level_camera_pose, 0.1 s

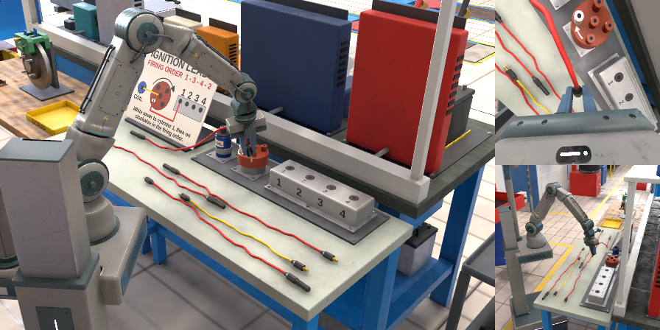R 15 816 1527, 10 98 18, 94 -15 29, 17. Base. Camera 983, 1 49 87, 100 -1 0
R504704632510598518594485529017 B500500500

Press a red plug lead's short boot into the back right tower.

R507701643503592540598488519000
